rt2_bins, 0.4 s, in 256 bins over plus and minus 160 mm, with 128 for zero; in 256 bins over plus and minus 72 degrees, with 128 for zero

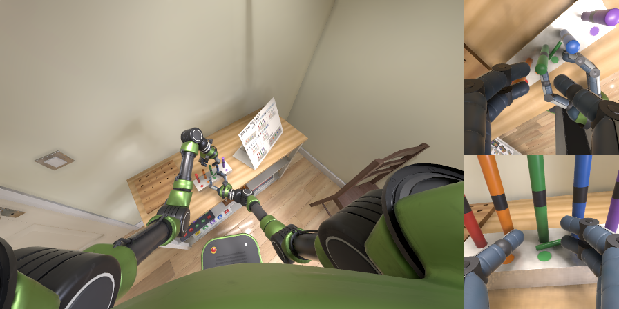R 515 35 69, 88 46 -10, 46 -89 0, 39, tips 0 -28 146, 12 28 147, -12 28 147. L 546 49 177, 2 8 -100, -30 -95 -8, 25, tips 0 22 146, 12 -21 146, -12 -20 146. Base. Camera 103 -11 939, 53 -8 -84, -15 -99 0

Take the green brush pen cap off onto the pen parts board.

0 130 129 127 128 128 128 216 128 131 127 128 126 127 128 126 127 128 128 125 128 128 128 203 128 128 128 128 128 128 128 128 128 128 128 128
